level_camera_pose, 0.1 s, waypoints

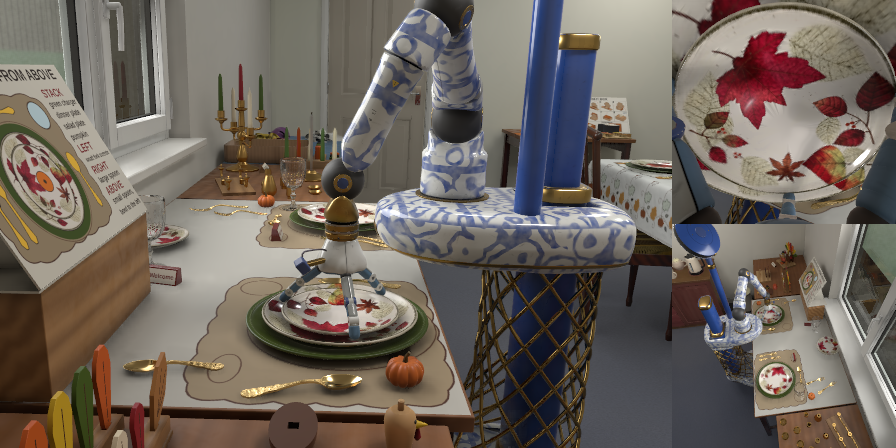R 16 437 1018, 0 100 1, -20 -1 98, 142, tips 0 -111 127, 94 63 126, -93 63 127. Base. Camera 457, 0 25 97, 100 -2 0
R504609505500600501480499598142t500500500i500500500m500500500 B500500500

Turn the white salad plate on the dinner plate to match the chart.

R504607504500600500480500598142t500501501i499495504m500493504
